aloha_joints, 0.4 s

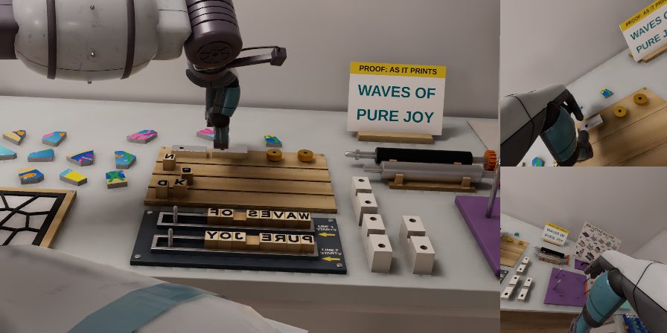R joints 128 63 -62 101 -105 89 -146, 774 -385 313, 0 0 -100, 100 0 0, 119, tips 21 -14 152, 30 130 154, 6 130 155. L joints 127 30 -94 79 55 -77 79, 963 135 40, 0 -1 -100, -91 -42 0, 12, tips 24 -35 133, 26 -81 135, 8 -54 93. Torso joints 281. Camera 26 -273 502, 84 32 -45, 37 -93 5
[2.210, 0.517, -1.641, 1.374, 0.962, -1.346, 1.385, 0.10, 0.024, -0.035, 0.133, 0.026, -0.081, 0.135, 0.008, -0.054, 0.093, 2.241, 1.104, -1.081, 1.762, -1.837, 1.558, -2.548, 1.00, 0.021, -0.014, 0.152, 0.030, 0.130, 0.154, 0.006, 0.130, 0.155, 0.281]

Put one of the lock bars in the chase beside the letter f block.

[2.202, 0.512, -1.641, 1.355, 0.957, -1.334, 1.377, 0.10, 0.024, -0.035, 0.133, 0.026, -0.081, 0.135, 0.008, -0.055, 0.093, 2.241, 1.103, -1.081, 1.761, -1.837, 1.558, -2.548, 1.00, 0.021, -0.014, 0.152, 0.030, 0.130, 0.154, 0.006, 0.130, 0.155, 0.281]
